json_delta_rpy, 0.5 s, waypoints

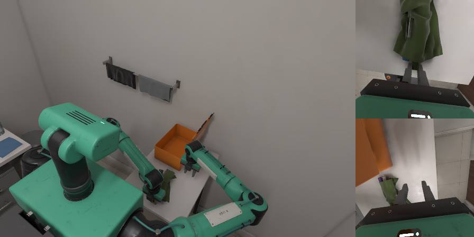R 594 -145 106, 7 0 -100, 3 -100 0, 38. L 385 -50 21, 6 0 -100, 2 -100 0, 15. Base. Camera -135 -372 1063, 72 34 -61, 49 -86 10

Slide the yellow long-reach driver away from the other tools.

{"right": {"position": {"x": -2.4, "y": 65.1, "z": -15.4}, "rotation": {"roll": -0.1, "pitch": -7.6, "yaw": 0.4}, "grip": 0.36}, "left": {"position": {"x": 0.1, "y": 0.2, "z": 0.1}, "grip": 0.09}, "base": {"forward": 0.0, "left": -0.2, "turn_left": 0.0}}
